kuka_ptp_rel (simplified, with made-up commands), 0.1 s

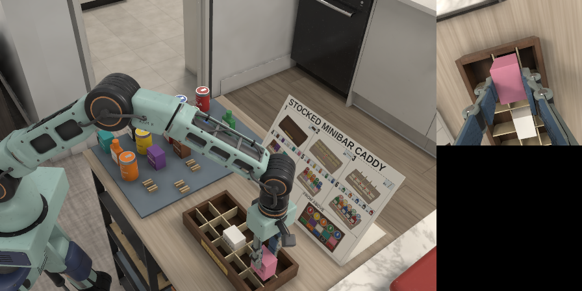R joints -2 49 -14 67 12 65 40, 650 -62 1005, 0 0 -100, -79 -61 0, 36. Torso joints 418. Base. Camera 541 -671 1909, -1 74 -67, 100 4 2

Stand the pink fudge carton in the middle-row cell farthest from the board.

PTP_REL {A1 0.01, A2 0.24, A3 0.05, A4 0.23, A5 0.05, A6 -0.47, A7 -0.03}
GRIP(26.7)
